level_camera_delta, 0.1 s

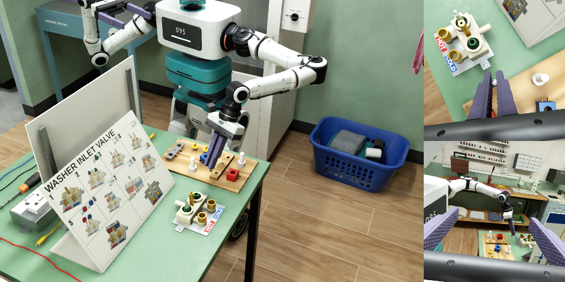R -282 563 1527, 80 12 -58, -59 -3 -81, 128. L -4 898 1098, -34 89 -30, -67 -1 74, 9. Base. Camera 992, 0 59 81, 100 0 0

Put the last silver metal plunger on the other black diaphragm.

R500500500500500500500 L478497452499482500497 B500500500
